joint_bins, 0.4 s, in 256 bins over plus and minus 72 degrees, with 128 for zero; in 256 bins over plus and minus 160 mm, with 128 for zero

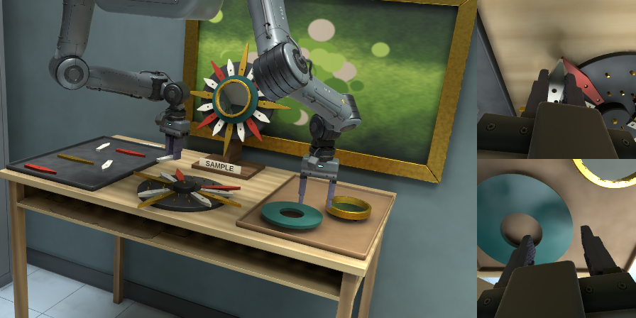R joints -44 25 25 106 -63 -50 41, 135 -440 877, 0 0 -100, 21 -98 0, 65. L joints -10 12 -29 100 -53 -83 71, 258 86 876, 0 0 -100, -22 -97 0, 23. Torso joints 638. Base. Camera -1137 -743 1358, 88 38 -28, 41 -91 9

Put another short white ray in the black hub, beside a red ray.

128 128 128 128 128 128 128 177 137 124 104 118 161 128 156 37 128 128 128 128
